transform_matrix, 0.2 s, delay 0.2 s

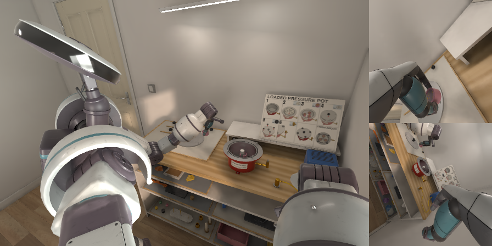R 545 -452 1137, 37 -28 -89, 58 81 -1, 34, tips 21 21 153, 21 96 155, 9 54 93. L 703 341 972, -23 27 -93, -76 -65 0, 25, tips 22 -25 153, 23 -86 155, 9 -55 80. Base. Camera 76 -598 1640, 39 79 -46, 87 -49 -10
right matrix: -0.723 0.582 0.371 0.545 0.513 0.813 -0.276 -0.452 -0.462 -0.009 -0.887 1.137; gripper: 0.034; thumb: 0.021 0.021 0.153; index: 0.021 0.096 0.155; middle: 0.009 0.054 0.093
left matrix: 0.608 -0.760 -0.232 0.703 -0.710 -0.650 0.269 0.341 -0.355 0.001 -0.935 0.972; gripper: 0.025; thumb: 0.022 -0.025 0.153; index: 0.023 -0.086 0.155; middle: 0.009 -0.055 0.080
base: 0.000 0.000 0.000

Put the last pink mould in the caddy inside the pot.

right matrix: -0.723 0.581 0.373 0.545 0.513 0.814 -0.274 -0.452 -0.463 -0.007 -0.886 1.138; middle: 0.009 0.055 0.092
left matrix: 0.695 -0.665 -0.273 0.717 -0.623 -0.746 0.235 0.252 -0.360 0.007 -0.933 0.984; gripper: 0.010; thumb: 0.022 -0.032 0.152; index: 0.023 -0.079 0.153; middle: 0.009 -0.055 0.081
